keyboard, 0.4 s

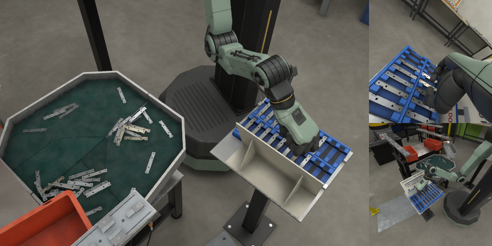R 317 885 547, 0 100 -1, 68 -1 -73, 5, tips 22 38 129, 24 74 131, 8 52 90, -14 48 80. Base. Camera 1010, -1 81 58, 100 1 0

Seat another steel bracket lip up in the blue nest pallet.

> a70 r1 w66 e19 x1
